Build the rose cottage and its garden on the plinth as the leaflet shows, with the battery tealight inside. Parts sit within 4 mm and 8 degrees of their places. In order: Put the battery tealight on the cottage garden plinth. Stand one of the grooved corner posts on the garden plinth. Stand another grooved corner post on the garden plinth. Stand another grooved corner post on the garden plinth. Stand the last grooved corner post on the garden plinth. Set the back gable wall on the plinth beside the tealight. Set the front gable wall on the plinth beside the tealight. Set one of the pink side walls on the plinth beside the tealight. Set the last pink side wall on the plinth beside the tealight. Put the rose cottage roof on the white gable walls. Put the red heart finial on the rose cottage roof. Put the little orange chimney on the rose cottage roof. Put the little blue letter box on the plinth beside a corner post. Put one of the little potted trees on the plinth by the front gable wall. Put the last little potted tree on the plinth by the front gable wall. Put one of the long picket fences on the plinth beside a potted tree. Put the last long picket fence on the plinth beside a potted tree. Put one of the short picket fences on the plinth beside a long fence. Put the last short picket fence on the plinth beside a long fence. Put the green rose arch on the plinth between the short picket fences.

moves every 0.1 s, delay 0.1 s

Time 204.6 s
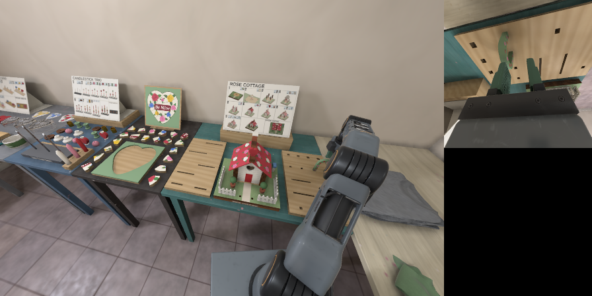C542 R634634374500600499477499403033e580573308

R503521515501500499475
R502521508
R501517503
R500510501
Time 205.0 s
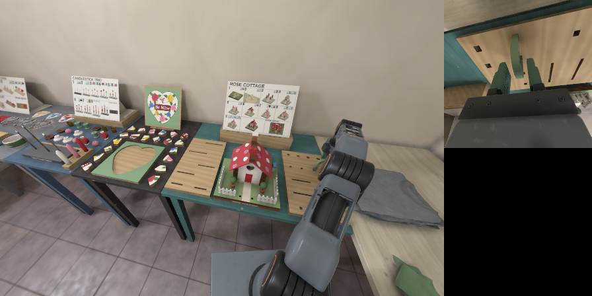C542 R635643379501600500477500403031e582582313

R500503500
hold
R500500500
hold
R500499500
R500493500
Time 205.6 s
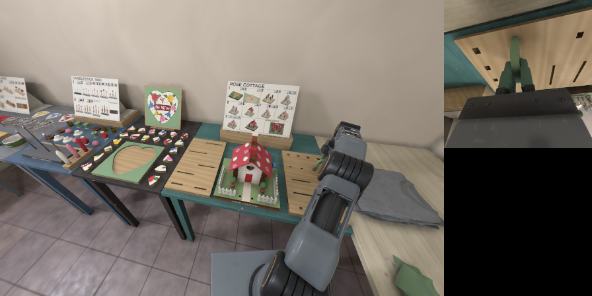C542 R635645379501600500477500403013e582582314

R500486500
R500483500
R500485500
R500491500
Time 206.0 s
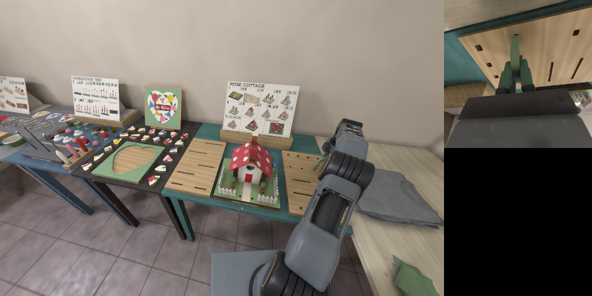C542 R635639379501600500477500403013e582581313

R500496500
hold
hold
R490495496
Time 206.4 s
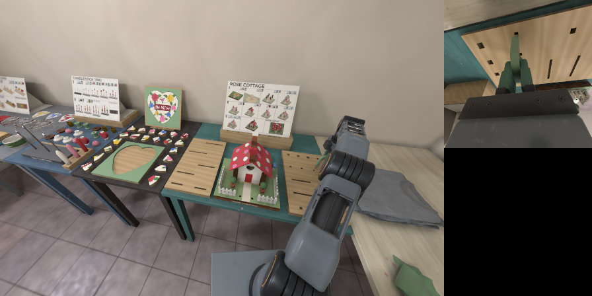C542 R635638379501600500477500403013e582581313

R478490492
R463483486
R453479482
R447476479
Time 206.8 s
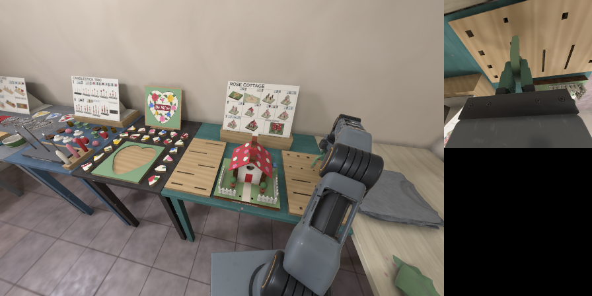C542 R624633375501600500477501403013e576571309

R444475478
R444475478
R444475479
R444475479
